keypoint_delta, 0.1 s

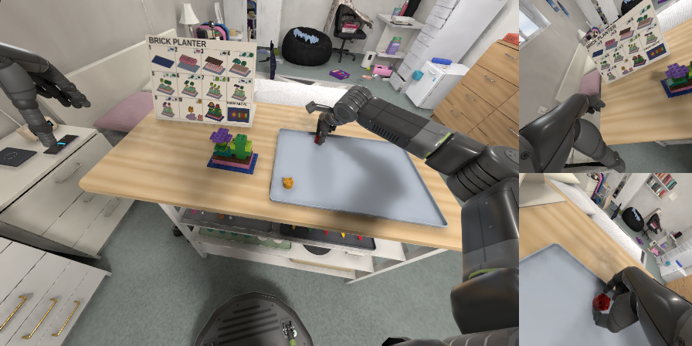R 249 424 539, 1 100 0, 8 0 100, 24, tips 15 20 124, 15 74 125, 6 44 74, -10 40 66, -22 39 60. L -336 186 271, 0 100 0, 20 0 -98, 96, tips 15 12 123, 21 -106 124, 4 -106 125, -13 -107 122, -28 -104 102. Base. Head -11 40. Camera 449, 3 77 64, 100 -4 0

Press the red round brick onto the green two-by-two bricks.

R500500500501501507500501493t500504500i500496500m500500500r500500500l500500499 L500500500500500500500500500 B500500500 E501500
